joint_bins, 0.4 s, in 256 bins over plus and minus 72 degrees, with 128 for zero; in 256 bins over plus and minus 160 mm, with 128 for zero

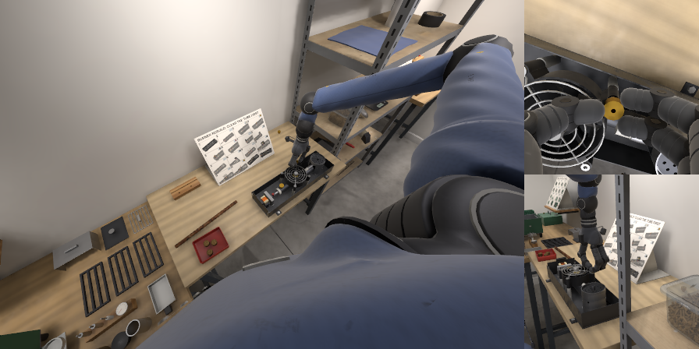R joints 93 64 -122 112 -62 -9 -166, 610 -461 954, 0 0 -100, 51 -86 0, 13, tips 0 -18 159, 15 18 160, -15 17 160. Torso joints 917. Base. Head -24 55. Camera 122 -38 1721, 52 -23 -82, -41 -91 0

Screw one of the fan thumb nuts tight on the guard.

128 128 128 128 128 128 128 15 128 126 128 128 124 128 128 126 128 128 128 128 128 128 128
